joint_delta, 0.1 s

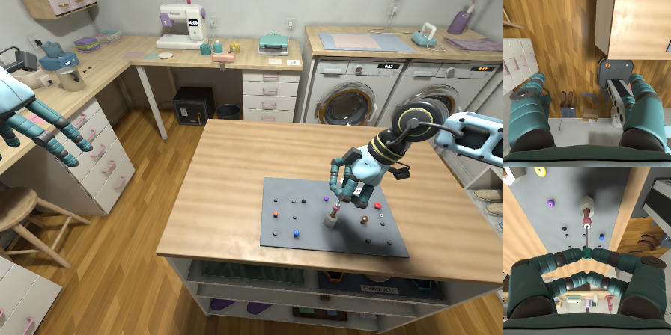R joints 105 56 -107 105 -68 68 44, 469 -162 151, 0 38 -93, -100 0 0, 9, tips 19 -13 109, 19 13 109, -19 7 109, -19 -7 109. L joints 3 116 18 108 121 -100 114, 375 380 323, 0 0 -100, 0 -100 0, 112, tips 19 66 131, 19 -66 131, -19 -66 131, -19 66 131. Torso joints 722. Base. Camera 133 8 563, 69 6 -72, 9 -100 0

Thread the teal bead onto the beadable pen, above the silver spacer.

R483498489500487478496496t500501499i500498499m500499499r500501499 B500500500
